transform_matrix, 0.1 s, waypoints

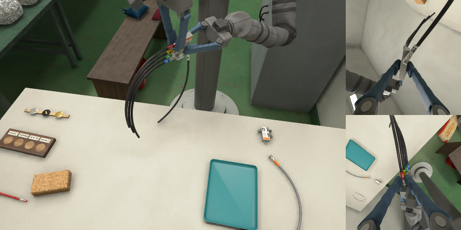R 653 -85 335, -6 4 -100, -65 -76 1, 10. L 617 -65 306, 76 -62 17, 64 69 -34, 16. Camera 1228 13 753, -61 -13 -78, -16 99 -4
right matrix: 0.761 -0.645 -0.060 0.653 -0.644 -0.764 0.038 -0.085 -0.070 0.010 -0.998 0.335; gripper: 0.010
left matrix: -0.093 0.640 0.763 0.617 -0.368 0.690 -0.623 -0.065 -0.925 -0.339 0.171 0.306; gripper: 0.016

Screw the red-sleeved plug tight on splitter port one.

right matrix: 0.761 -0.647 -0.052 0.653 -0.646 -0.763 0.035 -0.084 -0.063 0.007 -0.998 0.334; gripper: 0.007
left matrix: 0.488 0.480 0.729 0.630 0.339 0.665 -0.665 -0.048 -0.804 0.572 0.162 0.309; gripper: 0.000
